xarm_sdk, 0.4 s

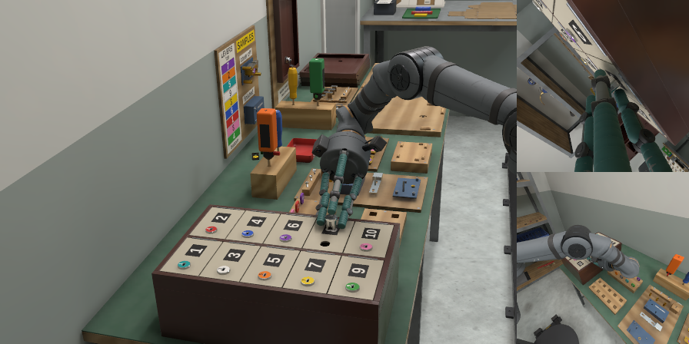R 562 42 160, -4 95 -31, 11 -31 -94, 31. Base. Camera 315 1107 755, 31 -85 -41, -95 -32 -6
arm.set_servo_cartesian([561.6, 41.9, 160.1, -108.4, -5.6, 4.0])
arm.set_gripper_position(209)
base.move(0.0, 0.0, 0.0)

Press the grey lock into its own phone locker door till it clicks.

arm.set_servo_cartesian([561.6, 42.0, 164.6, -108.4, -5.6, 4.0])
arm.set_gripper_position(249)
